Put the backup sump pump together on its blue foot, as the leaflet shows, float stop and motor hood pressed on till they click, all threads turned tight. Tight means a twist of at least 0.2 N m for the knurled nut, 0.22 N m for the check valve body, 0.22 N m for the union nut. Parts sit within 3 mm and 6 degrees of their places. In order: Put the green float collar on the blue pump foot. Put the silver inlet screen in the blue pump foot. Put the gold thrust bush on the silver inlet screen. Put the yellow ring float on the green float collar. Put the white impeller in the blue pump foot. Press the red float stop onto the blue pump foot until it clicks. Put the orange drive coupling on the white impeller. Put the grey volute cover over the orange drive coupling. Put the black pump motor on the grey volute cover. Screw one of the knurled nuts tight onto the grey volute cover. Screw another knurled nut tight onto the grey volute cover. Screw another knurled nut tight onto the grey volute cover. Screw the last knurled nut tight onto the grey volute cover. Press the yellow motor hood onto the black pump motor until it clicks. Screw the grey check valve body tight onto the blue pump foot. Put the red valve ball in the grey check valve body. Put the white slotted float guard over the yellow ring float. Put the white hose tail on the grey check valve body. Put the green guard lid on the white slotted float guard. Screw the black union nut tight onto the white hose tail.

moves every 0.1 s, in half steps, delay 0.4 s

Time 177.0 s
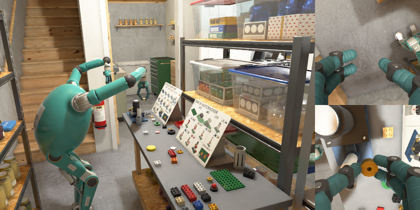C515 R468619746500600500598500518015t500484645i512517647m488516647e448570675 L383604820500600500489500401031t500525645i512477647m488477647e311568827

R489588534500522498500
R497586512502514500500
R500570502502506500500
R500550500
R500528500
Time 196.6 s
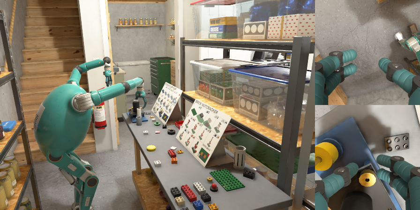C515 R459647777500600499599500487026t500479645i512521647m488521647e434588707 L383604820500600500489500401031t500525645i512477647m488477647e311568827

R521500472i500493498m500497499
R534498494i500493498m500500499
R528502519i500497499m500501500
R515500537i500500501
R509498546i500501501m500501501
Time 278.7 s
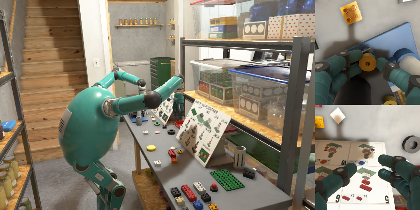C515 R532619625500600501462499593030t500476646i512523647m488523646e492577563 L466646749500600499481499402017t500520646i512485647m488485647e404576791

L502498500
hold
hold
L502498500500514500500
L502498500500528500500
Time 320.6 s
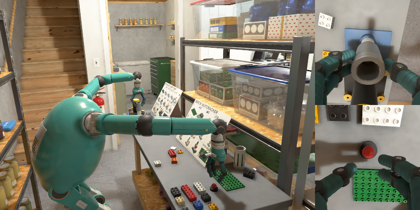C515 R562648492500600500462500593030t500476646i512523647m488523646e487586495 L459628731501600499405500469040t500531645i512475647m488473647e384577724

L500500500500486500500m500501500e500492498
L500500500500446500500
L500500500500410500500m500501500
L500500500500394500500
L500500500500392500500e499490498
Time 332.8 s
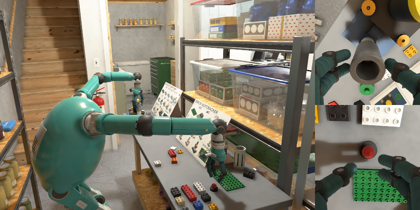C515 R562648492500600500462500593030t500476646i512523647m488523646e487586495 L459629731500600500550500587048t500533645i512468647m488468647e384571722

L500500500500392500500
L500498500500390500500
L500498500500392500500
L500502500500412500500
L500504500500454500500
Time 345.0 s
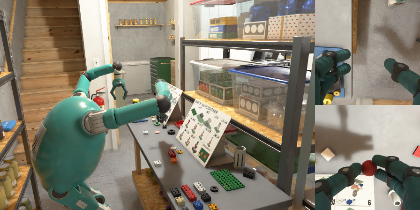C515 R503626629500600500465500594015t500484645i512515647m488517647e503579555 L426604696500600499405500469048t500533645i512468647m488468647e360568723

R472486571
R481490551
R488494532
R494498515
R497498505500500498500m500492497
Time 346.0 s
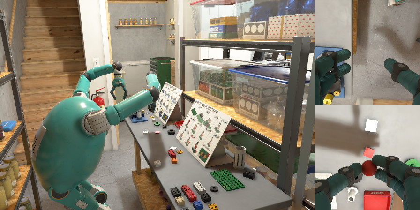C515 R489620663500600500465500594015t500484645i512515647m488517647e490575589 L426604696500600499405500469048t500533645i512468647m488468647e360568723

B515518516
B520524521
B523529525
B525532528
B527534529
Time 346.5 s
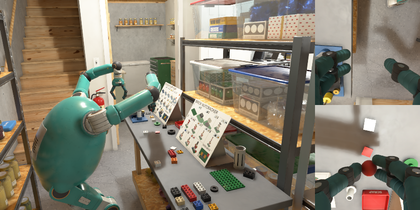C515 R489619665500600500464500593015t500484645i512515647m488517646e490575593 L425603698500600500405500468048t500533645i512468647m488468647e359568725

B527534529
B525532528
B522528525
L499498496 B519523521
B514518516
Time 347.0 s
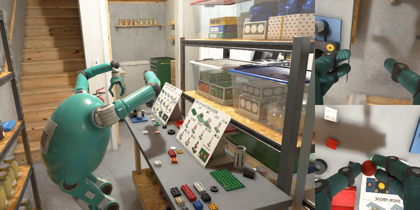C515 R483620696500600500455500589015t500484645i512515647m488517646e492575624 L417604723500600499409500459048t500533645i512468647m488468647e348568743

B509511510
hold
hold
R497496497 Lt500501500i500499500m500499500 B500500500
R478490507 Lt500506500i500494500m500494500
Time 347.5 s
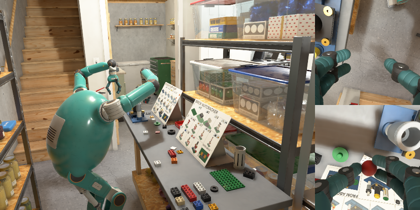C515 R476620724500600500447500585015t500484645i512515647m488517646e490575652 L408604745500600499413500451048t500533645i512468647m488468647e337568758

R456484520
R441484522
R437488519 Lm500498500
R453500515
R473512510
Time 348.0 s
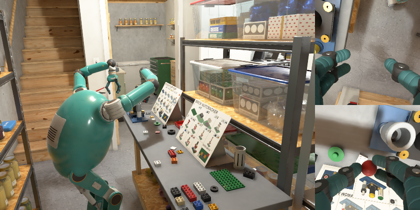C515 R473619726500600500447500585015t500484645i512515647m488517646e489575655 L407604746500600499413500451051t500534645i512467647m488466647e336568759

R490512506
hold
hold
hold
hold
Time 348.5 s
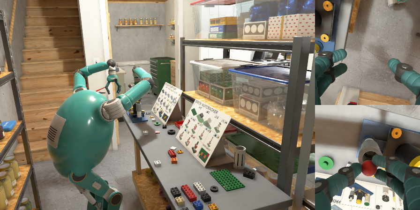C515 R460618731500600500447500584015t500484645i512515647m488517646e482574661 L407604746500600499413500451060t500539645i512462647m488462647e336568759

hold
R500500500
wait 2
R500502502
R498506500
R498510500
R498510500
R500512500
R500512500
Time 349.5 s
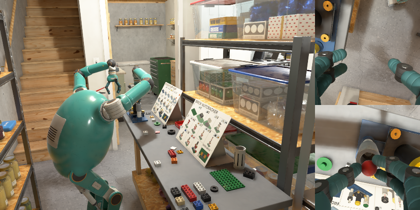C515 R459618731500600500447500584015t500484645i512515647m488517646e481574662 L407604746500600499413500451060t500539645i512462647m488462647e336568759

R500508500
R500504500
hold
hold
hold
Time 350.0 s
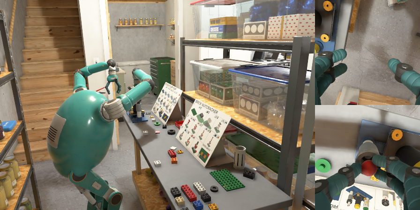C515 R459621731500600500446500584015t500484645i512515647m488517646e482576662 L407604746500600499413500451060t500539645i512462647m488462647e336568759

Rt500505499i500496499m500496499
Rt500501500i500499500m500499500
Rt500499500i500501500m500501500
Rt500498500i500503500m500503500
Rt500497500i500504500m500504500
Rt500496500i500504500m500504500
Ri500504500m500502500
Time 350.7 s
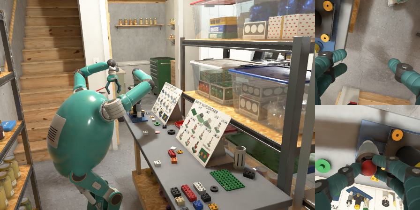C515 R459622731500600500446500584016t500483646i512515647m488517647e482576662 L407604746500600499413500451060t500539645i512462647m488462647e336568759

hold
hold
hold
hold
hold
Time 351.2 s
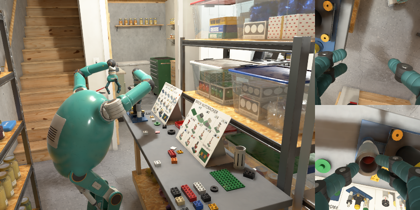C515 R459622731500600500446500584025t500479646i512520647m488522647e482576662 L407604746500600499413500451060t500539645i512462647m488462647e336568759

R504490493t500493500i500507500m500506500
R511480482500502500500t500485500i500515500m500515500
R525482457500506500500t500483500i500517500m500517500e539486460
R539492434500510500500e559486439
R552498418500516502500i500507499
R553500412500516502500
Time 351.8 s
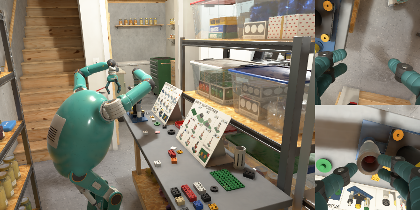C515 R460620730500600500447500585032t500475646i512524647m488524647e483576661 L407604746500600499413500451060t500539645i512462647m488462647e336568759

R554500410500516500500
R554502410498516501500
R556502411498516501500e545502412
R556502411498516500500e538498406
R554500410498516500500e531496403
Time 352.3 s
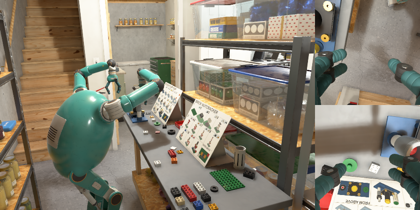C515 R472618711500600501457499590062t500460646i512539646m488539647e498574645 L407604746500600499413500451060t500539645i512462647m488462647e336569759

R553502412498516501500
R555502413498516501500
R556502411500516500500
R554500410500516500500
R553500412498518500500
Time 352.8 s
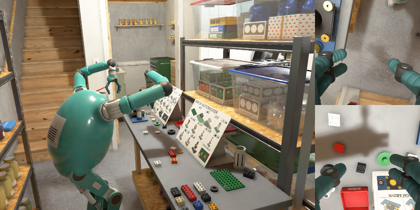C515 R487619686500600501471499596062t500460646i512540646m488539647e510574619 L407604746500600499413500451060t500539645i512462647m488462647e336568759

R555502413498516501500
R555502415500516502500
R548502423500514500500e479498418
R539500436498510500500e479494435
R528500454498506500500
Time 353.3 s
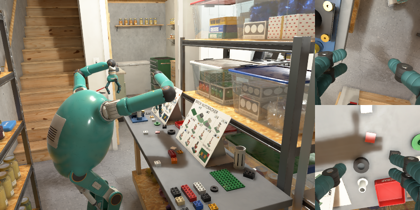C515 R502619662500600501487499599062t500460646i512540646m488539647e513576592 L407604746500600499413500451060t500539645i512462647m488462647e336568759

R520500470
R510500486
hold
R500500500
hold
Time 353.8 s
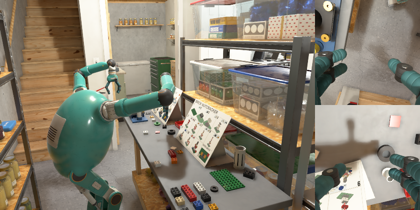C515 R513620644500600500497500600062t500460646i512540646m488539647e509576572 L407604746500600499413500451060t500539645i512462647m488462647e336568759

hold
B500497500
B500491500
B499484500
B499478501
B498474501
B498470501
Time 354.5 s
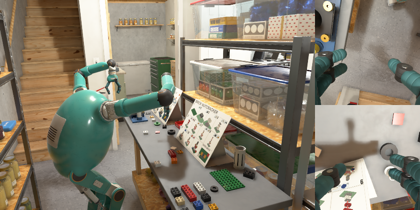C515 R515619643500600500497500600062t500460646i512540646m488539647e509576570 L407604746500600499413500451060t500539645i512462647m488462647e337568758

B498467501
B499466501
B499466500
B498466500
B498469501
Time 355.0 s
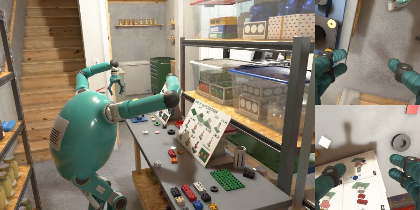C515 R523619633500600500496500600062t500460646i512540646m488539647e516576561 L415604735500600499413500450060t500539645i512462647m488462647e344568749

B498472501
B499476501
B499481500
B500487500
B500494500
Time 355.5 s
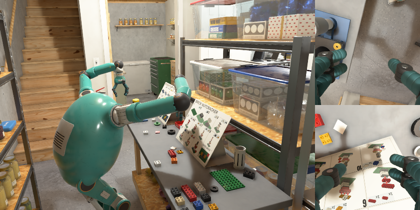C515 R535620618500600500496500600062t500460646i512540646m488539647e528576547 L426604721500600499413500450060t500539645i512462647m488462647e355568734

hold
hold
hold
hold
R503498497
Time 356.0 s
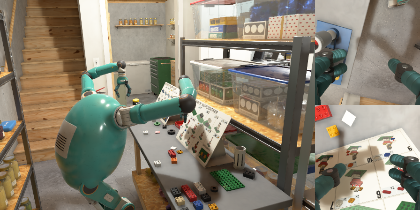C515 R539620612500600500496500600062t500460646i512540646m488539647e534576540 L431604715500600500413500450060t500539645i512462647m488462647e360568727

R513486481
R529470460
R544456441
R553448429
R556446424
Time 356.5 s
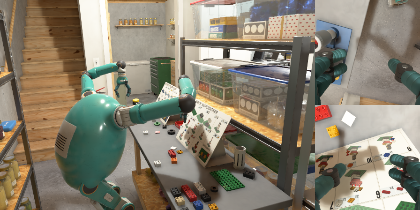C515 R540619612500600500496500600062t500460646i512540646m488539647e533576540 L431604715500600499413500450060t500539645i512462647m488462647e360568727

R558450424
R563458423
R564470419
R556490411
R543510402500500498500
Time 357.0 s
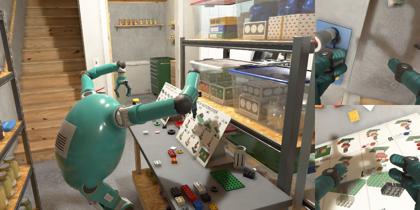C515 R553606594499600500496500600062t500460646i512540646m488539647e528574530 L431604715500600499413500450060t500539645i512462647m488462647e360568727

R532522397
R526526397
R524528397
R524528397e462504462
R522528396
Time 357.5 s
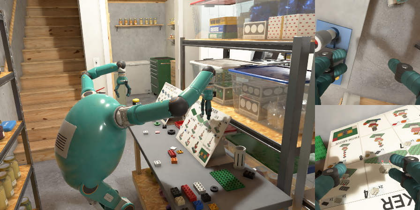C515 R567603570499600501496499600062t500460646i512540646m488539647e522574521 L431604715500600499413500450060t500539645i512462647m488462647e360568727

R524528397
R524528397
R524528397
R524528397
R526530399499500498500
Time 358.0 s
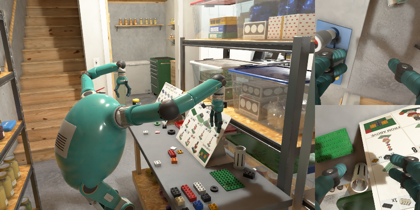C515 R574610541499600501496499600062t500460646i512540646m488539647e512574509 L431604715500600499413500450060t500539645i512462647m488462647e360568727

R540534417
R553538447
R560536509
R560530565
R556524595
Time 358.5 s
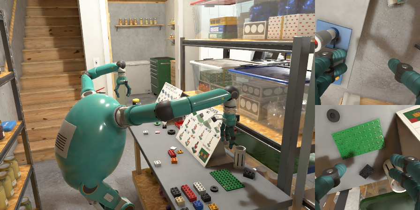C515 R581618514500600501496499600062t500460646i512540646m488539647e508574507 L431604715500600499413500450060t500539645i512462647m488462647e360568727

R552522596
R547520584
R540516572
R528510552
R518506535
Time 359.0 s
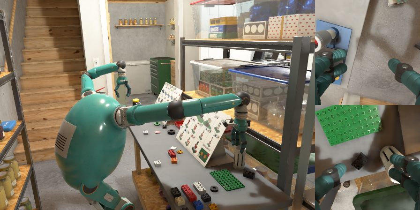C515 R596627524499600500496500600062t500460646i512540646m488539647e521577518 L431604715500600499413500450060t500539645i512462647m488462647e360568727

R508504517
hold
hold
hold
R495506497
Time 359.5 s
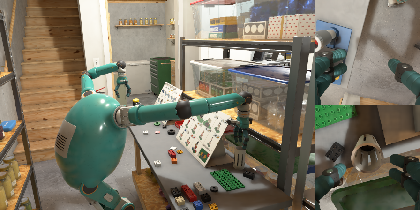C515 R604630539500600500496500600062t500460646i512540646m488539647e530581530 L431604715500600499413500450060t500539645i512462647m488462647e360568727

R491514494
R493526494
R497532497
R498532500
R498526500
R500520500
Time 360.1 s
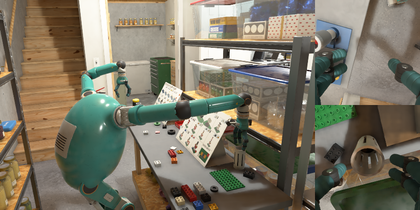C515 R603633538500600500496500600062t500460646i512540646m488539647e530581529 L431604715500600499413500450060t500539645i512462647m488462647e360568727

R500514498
hold
hold
hold
hold
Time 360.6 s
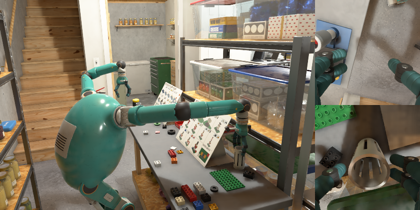C515 R603640538500600500496500600062t500460646i512540646m488539647e529582527 L431604715500600499413500450060t500539645i512462647m488462647e360568727

Rt500504499i500496500m500496500
Rt500505499i500495500m500495500
Rt500505500m500495500
Rt500505500i500495500m500495500
Rt500505500i500495500m500495500
Rt500505500i500495500m500495500
Rt500500499i500499500m500500499
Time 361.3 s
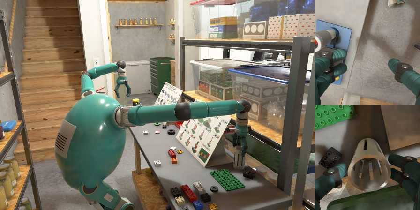C515 R603640538500600500496500600056t500463645i512536646m488536647e529582527 L431604715500600499413500450060t500539645i512462647m488462647e360568727

Rt500506499i500496500m500495499
Rt500513497i500492498m500490498
Rt500518496i500488498m500487498
R500498500
R498484500t500517495i500487497m500486497
R493468496
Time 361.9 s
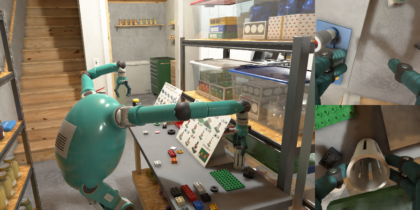C515 R603640538500600500496500600048t500467645i512532647m488532646e529582527 L431604715500600499413500450060t500539645i512462647m488462647e360568727

R474450481t500517496
R454438468
R439434456
R430436449e439482439
R426438448500502500500
R426440457502504500500
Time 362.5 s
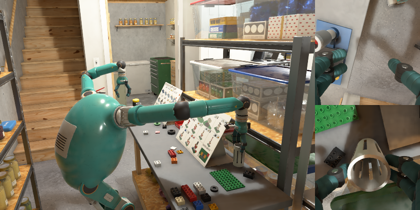C515 R600634536500600500495500600046t500469645i512532646m488532647e527580524 L431604715500600499413499450060t500539645i512462647m488462647e360568727

R422440482501508502500
R424444516500510502500
R434456556500508502500
R448470584501508502500
R458478599501510502500
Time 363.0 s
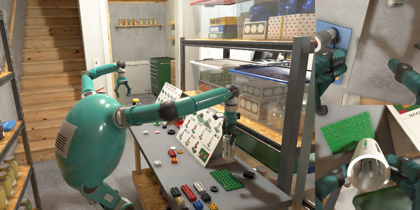C515 R582616523501600500497500600046t500468645i512532646m488532646e510575508 L431604715500600499413500450060t500539645i512462647m488462647e360569727

R459484603501510502500
R458490603501510502500
R454494600500508502500
R450502599500506502500
R449510596501506502500
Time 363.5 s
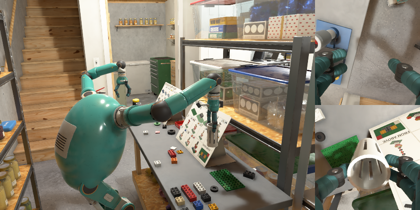C515 R565605538501600500506500600046t500469645i512532646m488532646e504573504 L431604715500600499413500450060t500539645i512462647m488462647e360568727

R446516592
R444520591
R442522591
R444522591
R444520589
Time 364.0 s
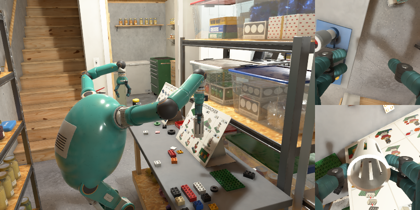C515 R552605565501600499514500599046t500469645i512532646m488532646e511573509 L431604715500600499413500450060t500539645i512462647m488462647e360568727

R444520591e550504562
R442522591500500500500e550500570
R443520589
R444522589
R445520587
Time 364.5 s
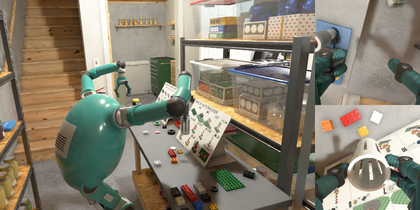C515 R537611590501600500514500599046t500469645i512532646m488532646e522574520 L431604715500600499413500450060t500539645i512462647m488462647e360568727

R451518578
R459514564
R469510542
R478508521
R488504507
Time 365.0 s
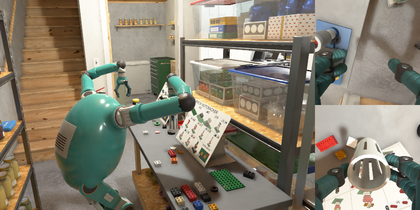C515 R521617615501600500514500599046t500469645i512532646m488532646e535575544 L431604715500600499413500450060t500539645i512462647m488462647e360568727

hold
hold
hold
B500501500
B500503500
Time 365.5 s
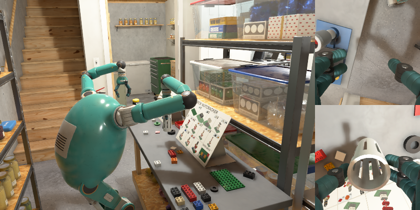C515 R513619625501600500514500599046t500469645i512532646m488532646e538576556 L431604715500600499413500450060t500539645i512462647m488462647e360568727

B501506500
R500500502 B501510500
B501513500
B502516499
B503519499
B503522500
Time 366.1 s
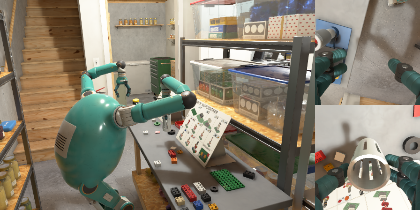C515 R513619626501600501514499599046t500469645i512532646m488532646e537576557 L430604716500600499413500450060t500539645i512462647m488462647e360568728

B502524500
B503526499
B503529499
B503531499
B504533500
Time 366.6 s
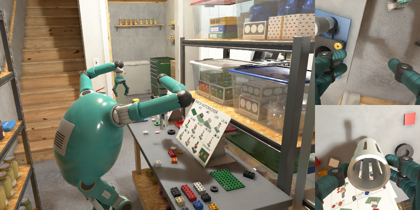C515 R508620634501600501514499599046t500469645i512532646m488532646e532576565 L425604724500600499413500450060t500539645i512462647m488462647e354568736

B504535500
B504536499
B504537499
B505538499
B505539499
